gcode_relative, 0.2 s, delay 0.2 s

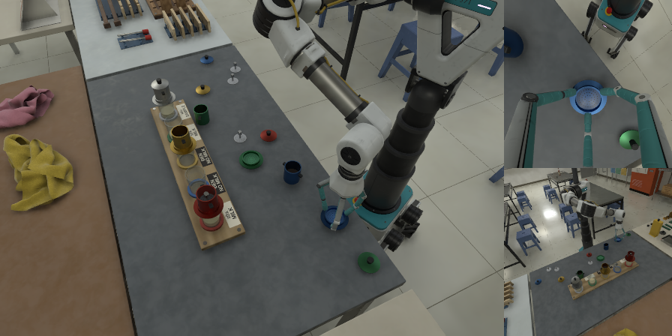R 487 8 20, 0 0 -100, 6 100 0, 54, tips 0 -33 199, 30 17 199, -29 16 199. Base. Camera 998 184 860, -44 -44 -78, -69 73 -2

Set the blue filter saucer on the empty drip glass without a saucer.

G91 G1 X2.1 Y-7.9 Z13.9 A0.0 B0.0 C0.0 S39.2
M100 (thumb) 0.0 -1.7 -0.2
M100 (index) 2.2 -0.1 -0.1
